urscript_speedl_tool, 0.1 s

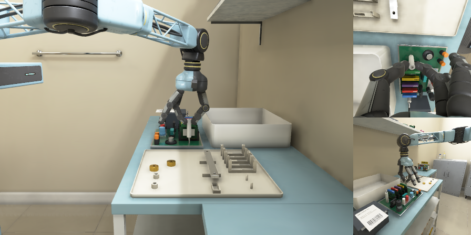R 46 217 1042, -5 100 1, -100 -5 0, 10, tips 0 -18 175, 30 99 175, 0 15 177, -30 99 175. Camera 321, 0 20 98, 100 0 0

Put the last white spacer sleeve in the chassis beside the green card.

speedl(in_tool([0.002, -0.008, 0.067, 0.00, 0.00, 0.00]), a=5)
rq_move(255)
set_thumb([0.000, 0.000, 0.000])
set_index([0.000, 0.000, 0.000])
set_middle([0.000, 0.000, 0.000])
set_ring([0.000, 0.000, 0.000])
